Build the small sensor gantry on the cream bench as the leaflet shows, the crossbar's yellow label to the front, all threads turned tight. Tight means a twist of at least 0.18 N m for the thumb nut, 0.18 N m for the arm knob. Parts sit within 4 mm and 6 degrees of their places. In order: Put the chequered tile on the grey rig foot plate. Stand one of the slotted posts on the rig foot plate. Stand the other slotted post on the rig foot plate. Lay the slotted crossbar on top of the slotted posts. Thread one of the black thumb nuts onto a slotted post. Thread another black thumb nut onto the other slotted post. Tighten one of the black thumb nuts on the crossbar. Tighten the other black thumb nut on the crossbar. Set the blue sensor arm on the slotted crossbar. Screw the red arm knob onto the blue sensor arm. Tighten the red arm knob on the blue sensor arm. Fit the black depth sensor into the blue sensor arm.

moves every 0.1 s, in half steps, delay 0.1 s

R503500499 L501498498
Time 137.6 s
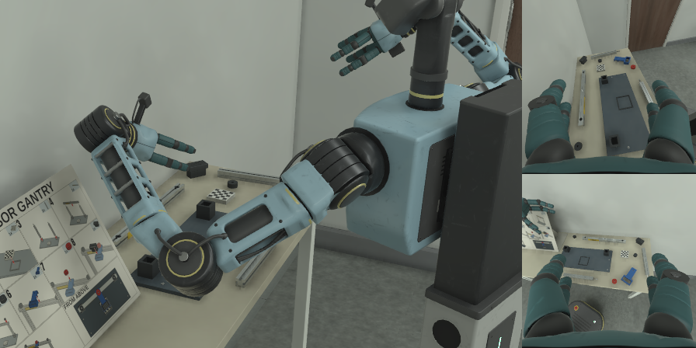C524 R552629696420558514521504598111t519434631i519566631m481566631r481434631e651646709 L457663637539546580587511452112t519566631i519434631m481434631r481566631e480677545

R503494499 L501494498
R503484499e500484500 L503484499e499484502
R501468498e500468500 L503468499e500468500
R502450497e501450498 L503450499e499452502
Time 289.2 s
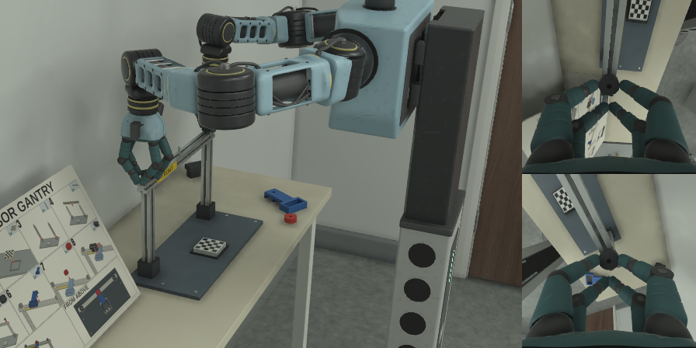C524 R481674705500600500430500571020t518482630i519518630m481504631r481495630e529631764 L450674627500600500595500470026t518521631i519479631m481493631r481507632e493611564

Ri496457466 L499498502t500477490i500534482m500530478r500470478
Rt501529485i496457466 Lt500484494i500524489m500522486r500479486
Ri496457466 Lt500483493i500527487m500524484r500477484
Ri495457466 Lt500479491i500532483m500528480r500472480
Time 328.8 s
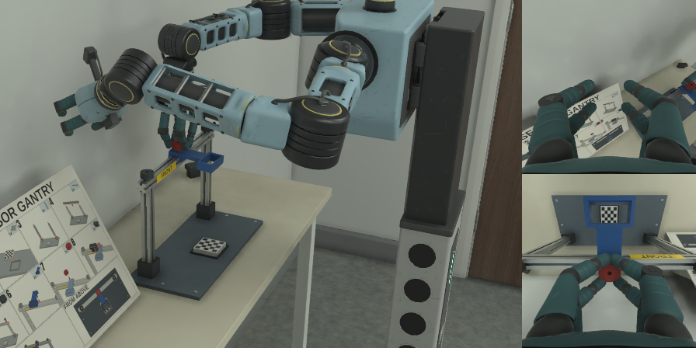C524 R464672667501600500447500415000t520495630i519508630m481513630r481488630e513616727 L426636600448557564578500563038t518527631i519473631m481473631r481527631e527617546

R503498504502656501500
R503498504502656501500
R504498505499656502500e500504500
R504498505499656502500
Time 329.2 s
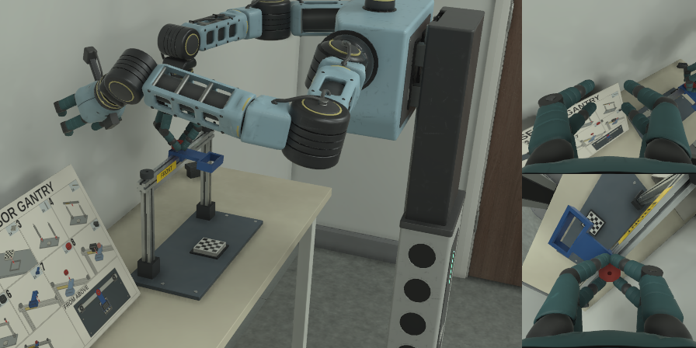C524 R464672667500600500401501487000t520495630i519508630m481513630r481488630e513617727 L426636600448557564578500563038t518527631i519473631m481473631r481527631e527616545

R504498505500656500500e499496497
R504498505500656500500
R504498505502656501500
R505498503502656501500
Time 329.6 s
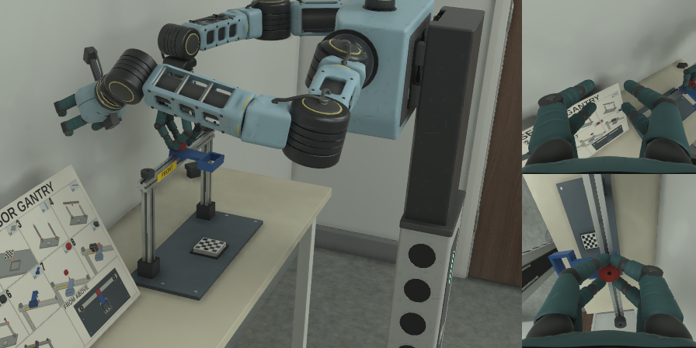C524 R464671667500600500419500559000t520495630i519508630m481513630r481488630e513616727 L426636600448557564578500563038t518527631i519473631m481473631r481527631e528616545

R505498503500656500500
R505498503500656500500e500502496
R505498503500630500500t499504498i500491496m500491497r500509497
Rt499496500i500500499m500498499r500502499
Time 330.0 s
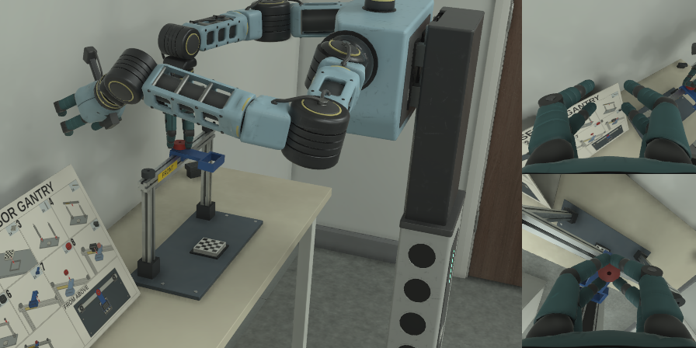C524 R464671667500600500493500600000t520495630i519508630m481513630r481488630e513618727 L426636601448557564578500563038t518527631i519473631m481473631r481527631e527617546

R503498502t499487501i500509501m500505501r500494501
R503498502500510500500t499485501i500513501m500508501r500492501
Rt499486501i500514501m500508501r500493500
Rt499493500i500509500r500495500
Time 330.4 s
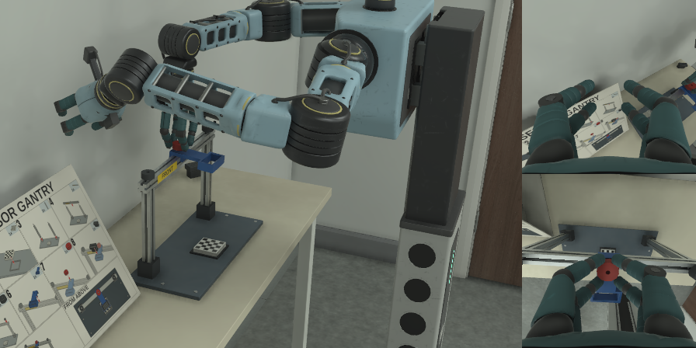C524 R464671667500600500527500596017t519482631i519516631m481517631r481482631e513617727 L426636601448557564578500563038t518527631i519473631m481473631r481527631e528616546

Rt500498500i500503500m500502500r500498500
Rt500501500
R502500501500492500500
R503500502500452500500r500501500
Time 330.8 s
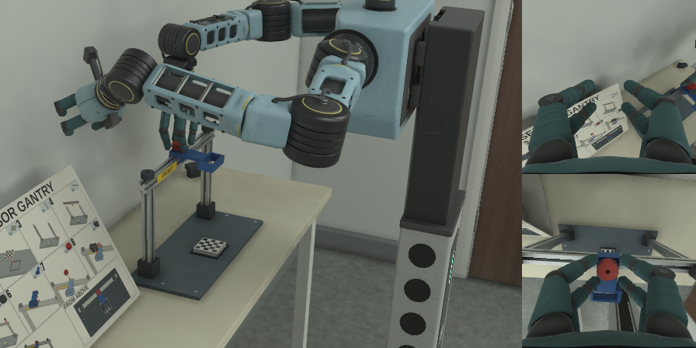C524 R464671667500600500527500596027t518478631i519522631m481521631r481479631e513617727 L426636601448557564578500563038t518527631i519473631m481473631r481527631e528616546

R503498502500404500500i500499500
R503498502500368500500
R503498502500352500500e501496498
R502500501500346500500
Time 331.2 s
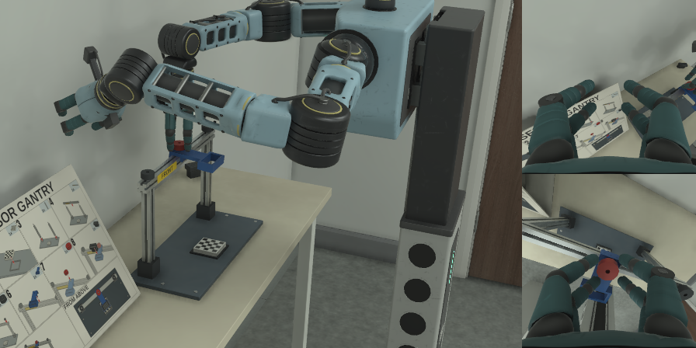C524 R464671667501600500486500599025t518479631i519521631m481521631r481480631e513617727 L426636601448557564578500563038t518527631i519473631m481473631r481527631e528616546

R502498501498344499500
R502498501498344499500e501494498
R503498502498344499500
R503498502499344502500
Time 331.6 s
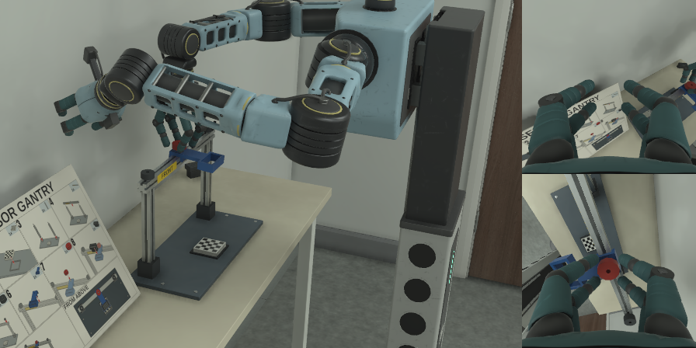C524 R464671667501600500410500544025t518479631i519520631m481521631r481480631e513617727 L426636600448557564578500563038t518527631i519473631m481473631r481527631e527616545

R503500502500344500500e501494498
R503500502500342500500
R503498502500342500500
R504498500498344499500
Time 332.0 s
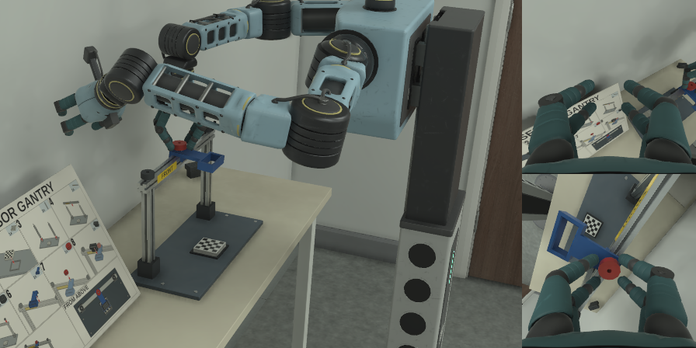C524 R464672667500600500405500469025t518479631i519520631m481521631r481480631e513616727 L426636601448557564578500563038t518527631i519473631m481473631r481527631e527616545

R504498500498344499500e498496495
R502500501500344500500
R502500501500344500500
R502498501500344500500
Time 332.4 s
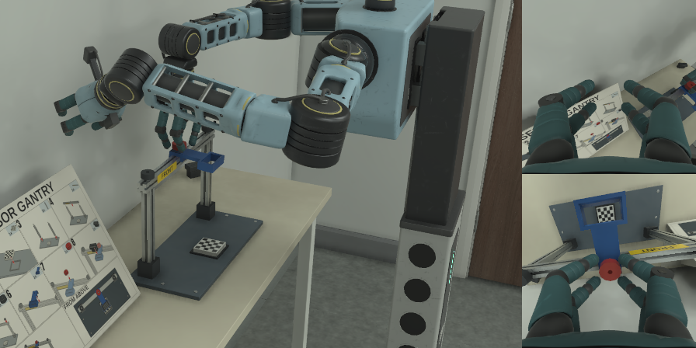C524 R464672667500600500463500407025t518479631i519520631m481521631r481480631e513616727 L426636601448557564578500563038t518527631i519473631m481473631r481527631e527616545

R503498502500342500500e501496498
R503498502500342500500
R503498502500342500500
R503498502500344500500
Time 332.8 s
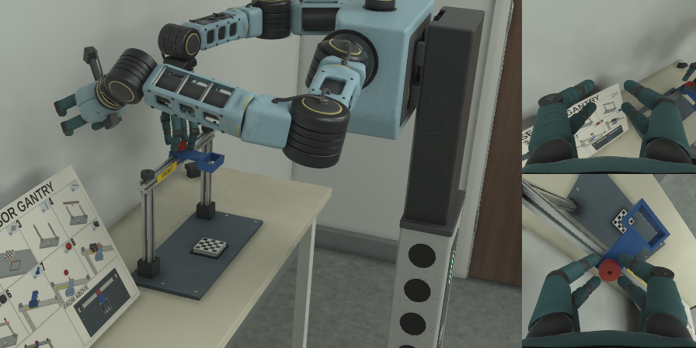C524 R464672667500600500548500412025t518479631i519520631m481521631r481480631e513615727 L426636600448557564578500563038t518527631i519473631m481473631r481527631e528616546

R503498502500344500500t500505500i500496500m500496500r500505500e501496498
R503498502500344500500
R502498501500344500500t500505500i500496500m500496500r500505500
R503500502500344500500t500505500i500496500m500496500r500505500
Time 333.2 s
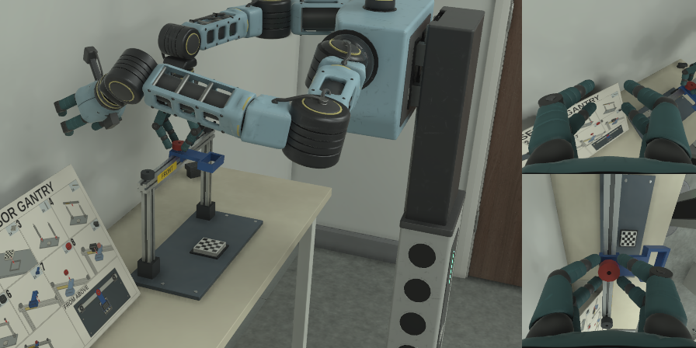C524 R464671667500600500598500481019t518483631i519518631m481518631r481483631e513615727 L426636601448557564578500563038t518527631i519473631m481473631r481527631e527616545

R504500500498352499500t500505500i500496500m500496500r500505500e501496498
R503500502498394499500t500505500i500496500m500498500r500500499
R503498502499444502500t500505500i500496500m500501500r500499499
R503498502499484502500t500499500i500496500m500502500
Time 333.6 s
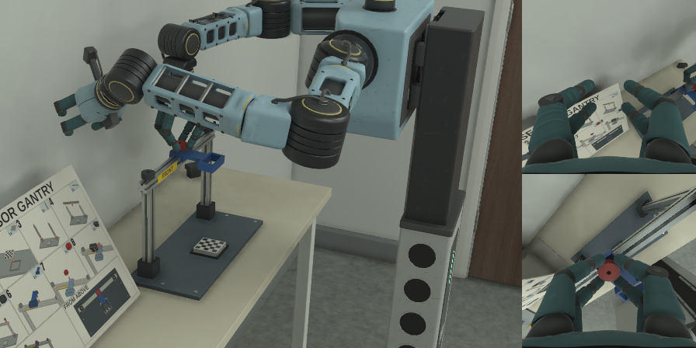C524 R464672667501600500580499561008t519489631i519513631m481515631r481485631e513615727 L426636600448557564578500563038t518527631i519473631m481473631r481527631e527616545

R503498502500510500500t500498500i500496500
R503498502500554500500i500496500
R503500502500598500500i500496500r500499500
R503500502500632500500i500496500
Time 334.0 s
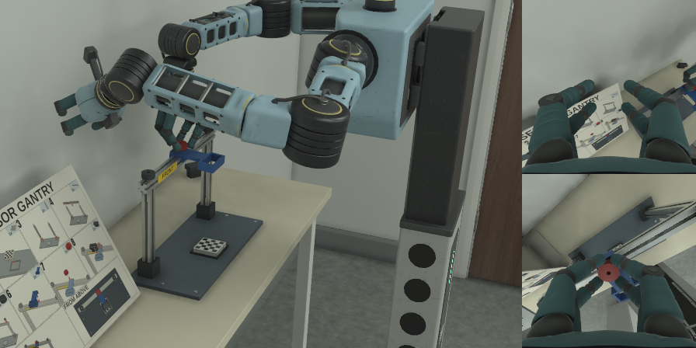C524 R464671667500600500583500556005t519488631i519510631m481516631r481484631e513615727 L426636601448557564578500563038t518527631i519473631m481473631r481527631e527616545

R503500502500648500500i500496500e498498495
R503498499500654500500t500503499i500497499m500494499r500505499
R503498499502656501500t500507497i500494496m500489496r500510497
R503498499500656500500t500509497i500491495m500485495r500513496
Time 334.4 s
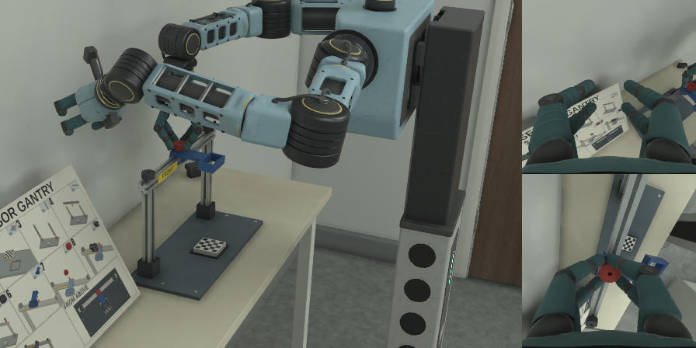C524 R464672668500600500596500472000t519489631i519504630m481517631r481484631e513615727 L426636601448557564578500563038t518527631i519473631m481473631r481527631e527616546

R503498499500656500500m500487495r500511496
R502498501500656500500t500505498i500492496e501500498
R502498501500656500500
R503498502500656500500
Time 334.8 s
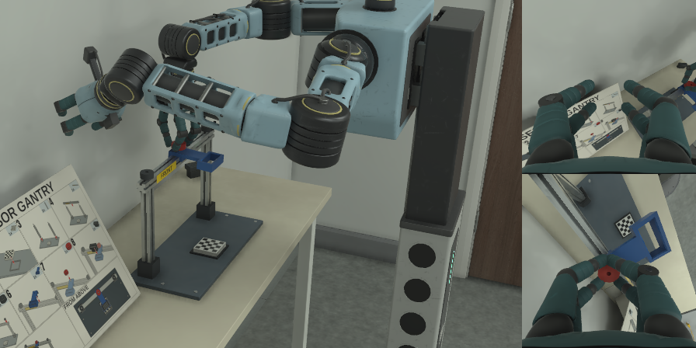C524 R464672667500600500550500414000t519493629i519502629m481514630r481486630e513616727 L426636600448557564578500563038t518527631i519473631m481473631r481527631e528616546

R503498502500656500500i500495497
R503498502500656500500e498500495
R503498502500656500500
R503498502500656500500
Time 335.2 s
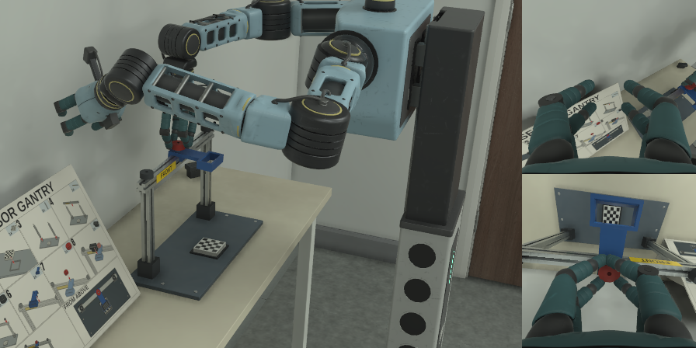C524 R464672667500600500466500406000t519491630i519502628m481514631r481486630e513616727 L426636600448557564578500563038t518527631i519473631m481473631r481527631e527617545

R503498504502656501500e499500493
R503498504502656501500
R504498505500656500500
R504500505500656500500e502500501
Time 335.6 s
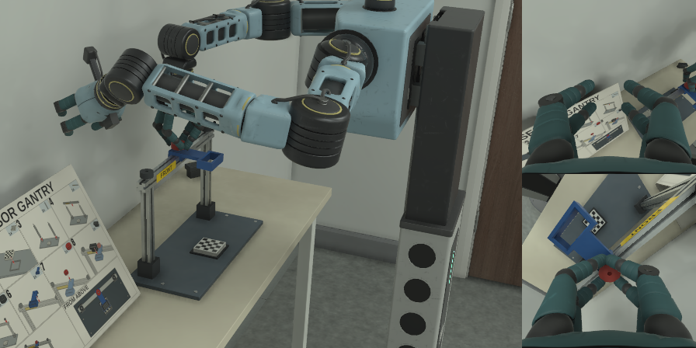C524 R464672667500600500406500466000t519491630i519502628m481515631r481487630e513616727 L426636600448557564578500563038t518527631i519473631m481473631r481527631e528616545

R504500505500656500500
R504500505502656501500
R504500505502656501500
R504500505502656501500e500500496
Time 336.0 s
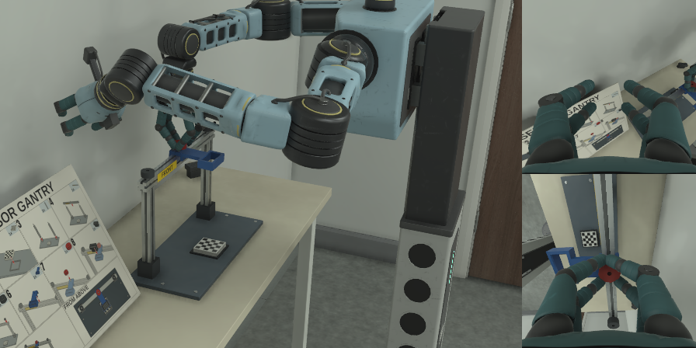C524 R464672667500600500419500559000t519491630i519502628m481514631r481487630e513617727 L426636600448557564578500563038t518527631i519473631m481473631r481527631e527616545

R504500505500656500500
R504500505500656500500
R504500505500648500500
R505500503500606500500t500502499i500500499m500493497r500506497
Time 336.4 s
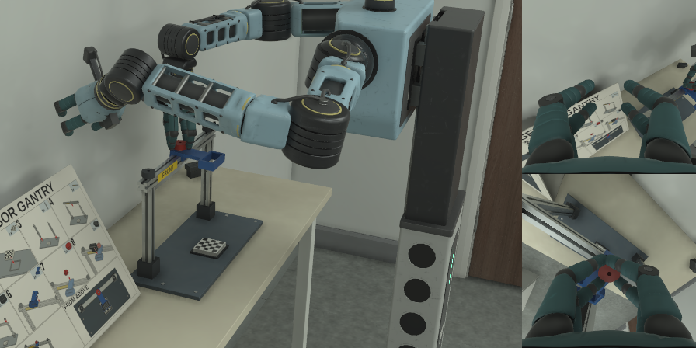C524 R464672667500600500493500600000t519491630i519502628m481514631r481487630e513617727 L426636600448557564578500563038t518527631i519473631m481473631r481527631e527616545

R505500503500556500500t500494501i500510502m500501500r500499500
Rt500489501i500517503m500506501r500494501
Ri500519503m500507501r500493501
Ri500517502
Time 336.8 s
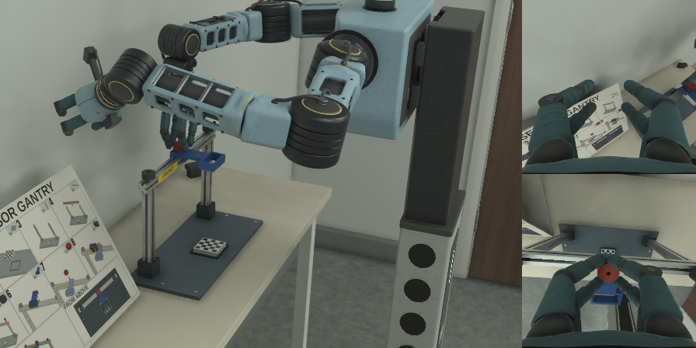C524 R464672667500600500527500596006t519486631i519508629m481516631r481484631e513618727 L426636600448557564578500563038t518527631i519473631m481473631r481527631e527616546

Ri500507501m500503500
Ri500501500m500501500r500499500
hold
hold
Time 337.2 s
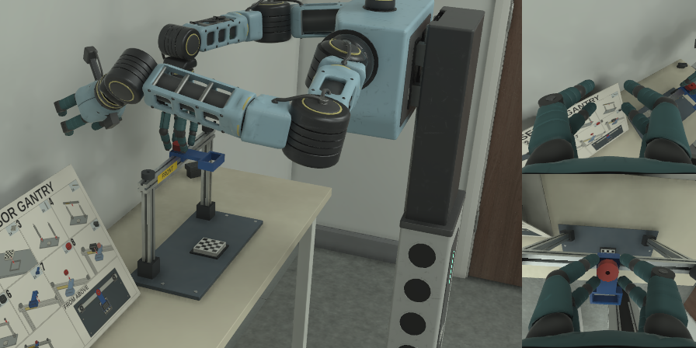C524 R464672667500600500528500596026t519480631i519522631m481521631r481479631e513618727 L426636601448557564578500563038t518527631i519473631m481473631r481527631e527616546

R503498502500490500500
R503498502500450500500
R503498502500404500500e498490495
R502498501500370500500
R502498501500352500500
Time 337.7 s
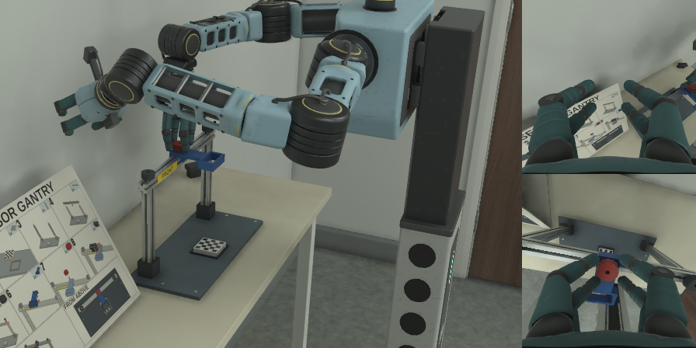C524 R464672667501600500505500600025t519480631i519521631m481521631r481479631e513618727 L426636601448557564578500563038t518527631i519473631m481473631r481527631e527616546

R503498502499346502500
R503498502499344502500e500496500
R503498502500344500500
R503498502500344500500
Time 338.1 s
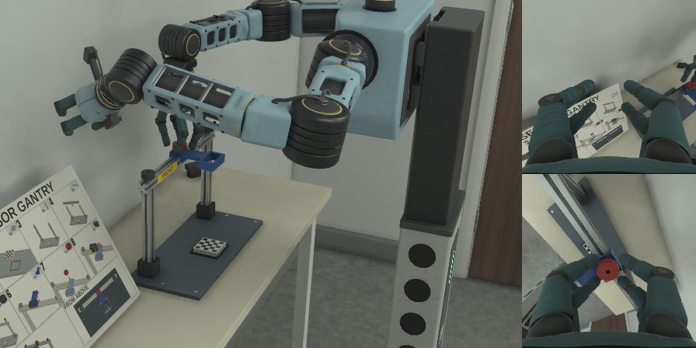C524 R464672667500600500429500571025t519480631i519521631m481521631r481479631e513617727 L426636600448557564578500563038t518527631i519473631m481473631r481527631e527616545

R503500502500344500500
R502500501498344499500e498496495
R502498501498342499500
R502498501500342500500
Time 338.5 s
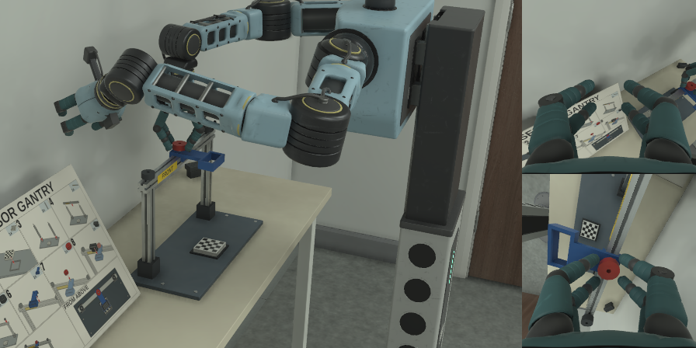C524 R464672667500600500400500491025t519480631i519521631m481521631r481479631e513617727 L426636600448557564578500563038t518527631i519473631m481473631r481527631e528616545

R503498502500342500500
R503498502500344500500e501494498
R503498502500344500500
R503498502500344500500
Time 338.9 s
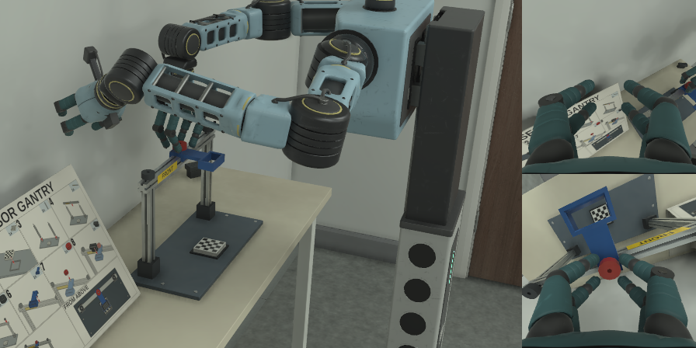C524 R464672667500600500453500412025t519480631i519521631m481521631r481479631e513616727 L426636601448557564578500563038t518527631i519473631m481473631r481527631e527617545

R503498502500344500500
R503500502500344500500e498498492
R503500499500344500500
R503498499500342500500
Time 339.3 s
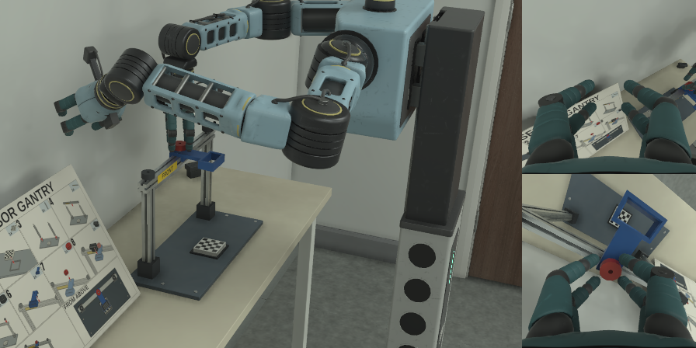C524 R464672667500600500527500404025t519480631i519521631m481521631r481479631e513616727 L426636601448557564578500563038t518527631i519473631m481473631r481527631e527617546

R503498502500342500500e501494498
R503498502500344500500t500505500i500495500m500494500r500505500
R503498502500344500500
R503500502500344500500t500505500i500495500m500494500r500505500
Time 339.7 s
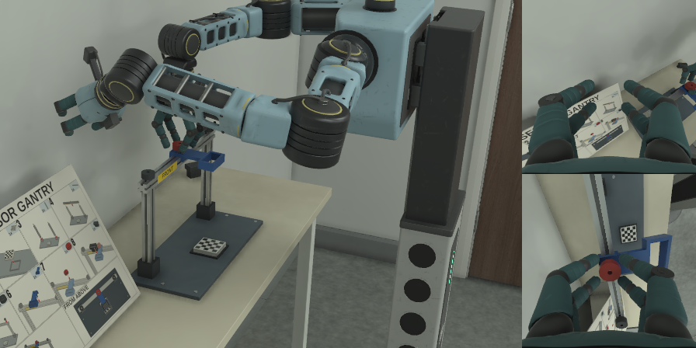C524 R464672667500600500592500460023t519481631i519520631m481520631r481480631e513615727 L426636600448557564578500563038t518527631i519473631m481473631r481527631e527617545

R503500502500342500500t500505500i500495500m500494500r500505500e501496498
R503500502500352500500t500505500i500495500m500494500r500505500
R503498502500396500500t500505500i500495500m500494500r500505500
Rt500501500i500495500m500500499r500500499
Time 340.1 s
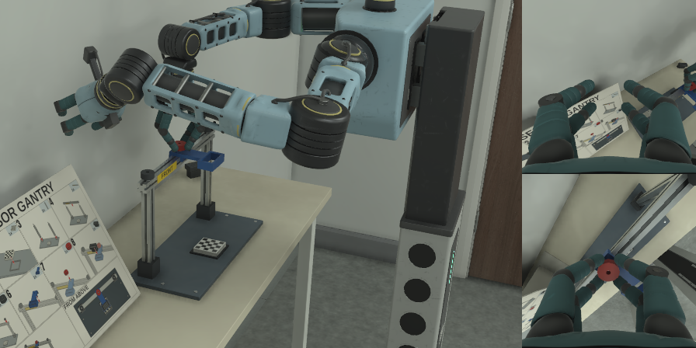C524 R464672667500600501586499552009t519488631i519513631m481512632r481485632e513615727 L426636600448557564578500563038t518527631i519473631m481473631r481527631e527616545

R503498502500484500500t500499500i500495500
R503498502499508502500t500501500i500499500m500497499r500503499
R503498502499552502500t500507497i500491496m500488496r500513496
R502498501500596500500t500513495i500484492m500480492r500521492
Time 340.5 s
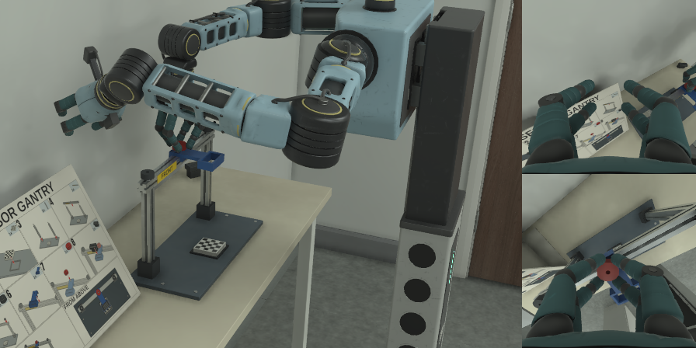C524 R464672667500600501578499562006t519488631i519510631m481512631r481485631e513615727 L426636601448557564578500563038t518527631i519473631m481473631r481527631e527616545

R503500502500630500500t499516492i500479488m500477488r500523489e500502496
R503498502500644500500t499513494i500482490m500480490r500519491
R503498502500648500500t499513494i500481490m500479489r500520490
R503498504500650500500e501498498
